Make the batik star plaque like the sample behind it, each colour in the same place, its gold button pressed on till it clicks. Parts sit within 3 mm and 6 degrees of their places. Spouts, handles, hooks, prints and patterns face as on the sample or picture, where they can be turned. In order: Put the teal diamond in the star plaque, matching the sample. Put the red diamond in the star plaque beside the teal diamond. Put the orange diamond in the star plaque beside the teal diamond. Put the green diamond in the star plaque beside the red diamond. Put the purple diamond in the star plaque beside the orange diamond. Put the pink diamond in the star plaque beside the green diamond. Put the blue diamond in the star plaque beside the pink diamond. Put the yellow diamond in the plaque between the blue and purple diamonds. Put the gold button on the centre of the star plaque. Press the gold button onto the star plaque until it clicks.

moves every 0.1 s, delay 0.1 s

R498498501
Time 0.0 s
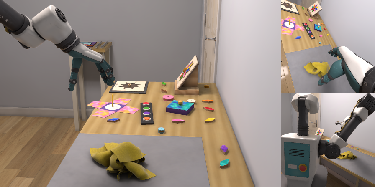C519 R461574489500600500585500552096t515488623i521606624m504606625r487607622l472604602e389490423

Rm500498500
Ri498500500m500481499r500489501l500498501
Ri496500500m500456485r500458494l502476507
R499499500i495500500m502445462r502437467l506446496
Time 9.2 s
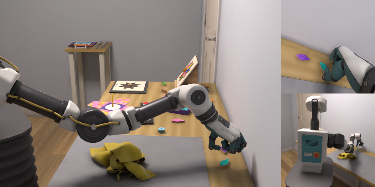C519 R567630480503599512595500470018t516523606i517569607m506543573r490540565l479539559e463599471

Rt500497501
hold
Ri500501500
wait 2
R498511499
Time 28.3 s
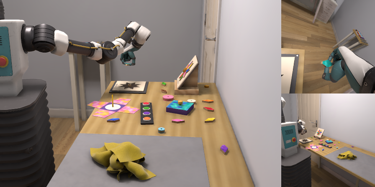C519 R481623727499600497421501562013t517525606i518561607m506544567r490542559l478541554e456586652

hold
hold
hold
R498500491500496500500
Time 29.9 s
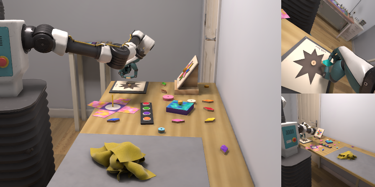C519 R483633690500600494401500511012t518526606i518562608m506545563r490543556l478542551e473583623

R499507497i500497499m500499502r500499502l501499502
Rm500499503
R498499498500499500500l501500502
hold
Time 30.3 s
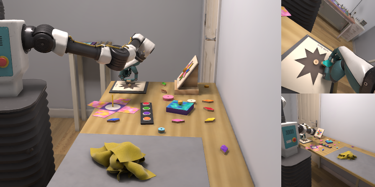C519 R483636689499600493401500511013t517525606i518561608m506544566r490542558l479541553e472585622

R498498498500500500500
R499498498
hold
hold
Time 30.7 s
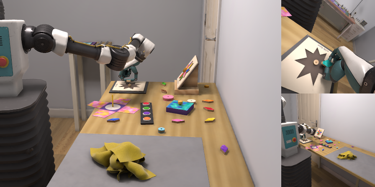C519 R483636689499600493401500510013t517525606i518561608m506544566r490542559l479541554e472585622

hold
R498500495500501502500
R498502492500502504500
R498503492500502504500
R498502495
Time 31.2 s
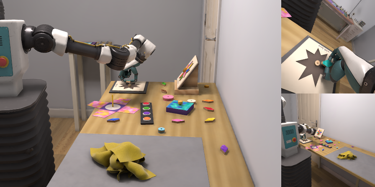C519 R483637687496600493401497512013t517525606i518561608m506544566r490542559l479541554e473584621

R498501498
R498500500
R498500501501499500500
hold
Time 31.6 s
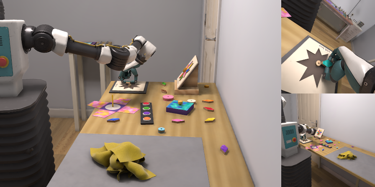C519 R482638687495600493401496512013t517525606i518561608m506544566r490542559l479541554e473585621

R499498500501500500500
hold
hold
hold
R498500498502500499500i500498499
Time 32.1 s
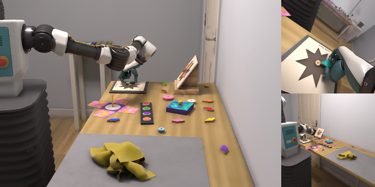C519 R482638688495600494401495512013t517525606i518561608m506544566r490542559l479541554e472585621

R498500497503500499500i500499500
Rt500498500i500502500
Rt499495501i499504500
R499497499t499492501i499511500m500500502r500500502l500499501
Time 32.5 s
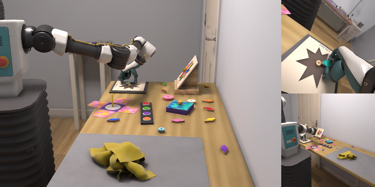C519 R482639687495600496401496512016t517523606i518563608m506544566r490542559l479541554e474583619

R499495499t500495500i499510500m500499505r500498503
R499492498t500501500m500500506r500498504l500500503
R499488499501501499500i500502500m500500505r500498503l500500503
R501483502501503497500t500503500r500499503
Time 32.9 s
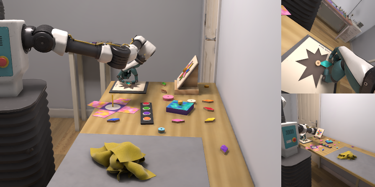C519 R482637687495600497401496512024t516519607i517573608m506544572r490540562l478540556e474583619

R504479507501506495500m500500502r500500502l500500502
R510477514503511496500r500500502
R515477519504516497500l500500501
R518478522505518498500r500501501
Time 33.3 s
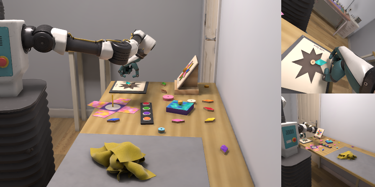C519 R485630692500600499403500522022t516522607i517573608m506544574r490540565l478540558e475578618

R517481522505518498500r500501501l501499501
R516483522506519498500
R515484521505519498500
R515485519505519497500
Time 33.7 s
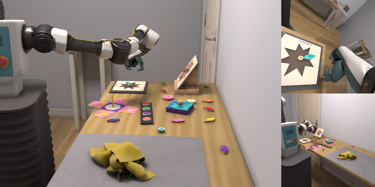C519 R493623701503600506412500547022t516522607i517573608m506544574r490540566l479539559e475577621

R513486518504518497500
R511488515504516497500
R508489513503514497500
R506492508502511498500
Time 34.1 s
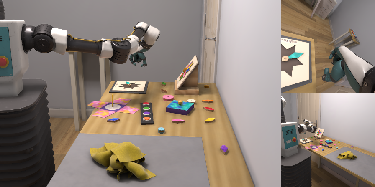C519 R498619709508599509425500566022t516522607i517573608m506544574r490540566l479539559e475577622

R504493505502508498500
R502495502502505499500
R500496500501503499500
R499497499
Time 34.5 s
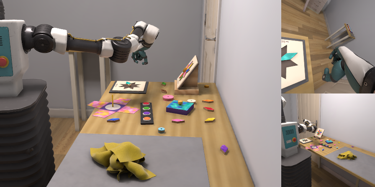C519 R500617711511599510432500574022t516522607i517573608m506544574r490540566l479539559e475575621

hold
hold
hold
B500500497
B502499489
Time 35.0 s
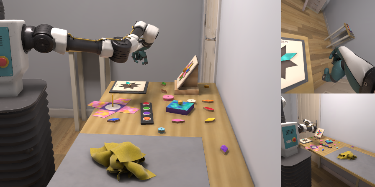C519 R501617712511599510433500574022t516522607i517573608m506544574r490540566l479539559e475575621

B504498477
B505496464
R499499499 B506495452
B508494442
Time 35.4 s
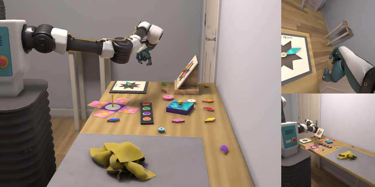C519 R509617704512599509437501578022t516522607i517573608m506544574r490540566l479539559e478575615

B510494435
B511493428
B511493424
B510492422
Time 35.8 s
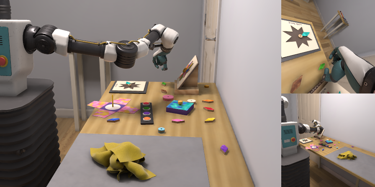C519 R530617676514599507453500588022t516522607i517573608m506544574r490540566l479539559e483576595

B510492421
B511492423
B511493428
B509494435
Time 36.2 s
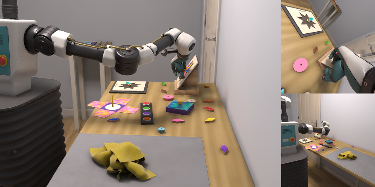C519 R549617637515599504475500597022t516522607i517573608m506544574r490540566l479539559e485575569

B508494442
B507495452
B505496464
B503498476
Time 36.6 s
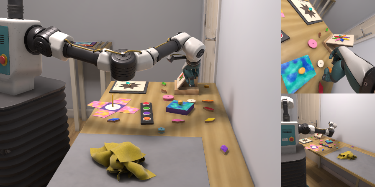C519 R557617606515599501492500600022t516522607i517573608m506544574r490540566l479539559e482575550

B502499489
hold
hold
hold
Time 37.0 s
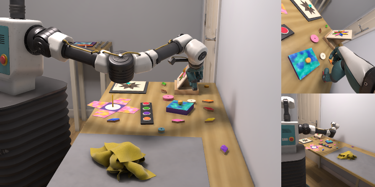C519 R559617598515599500496500600022t516522607i517573608m506544574r490540566l479539559e481575545

hold
R503501498500503499500
R509503496501507498500
R517507494501512497500
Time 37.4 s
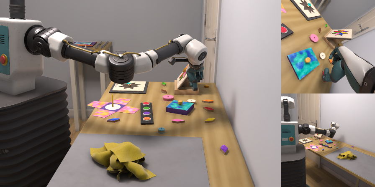C519 R560618598516599500499500600022t516522607i517573608m506544574r490540566l479539559e481576546

R523509492500516495500
R526511493499518495500
R525511493499518495500
R522513494499515495500
